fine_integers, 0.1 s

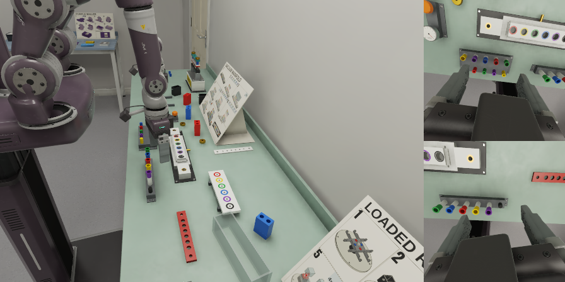R 329 -182 973, 0 0 -100, 14 -99 0, 91. L 383 156 998, 0 0 -100, -15 -99 0, 86. Base. Camera 241 -871 1436, 30 79 -53, 94 -34 4
32865,-18199,97327,-31299,-2202,65,9100,38323,15610,99778,31318,-2299,-44,8600,0,0,0

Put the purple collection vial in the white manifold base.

34363,-21584,96724,-31092,-4660,3,8857,38051,16282,98579,31044,-4750,-72,8100,24,0,0
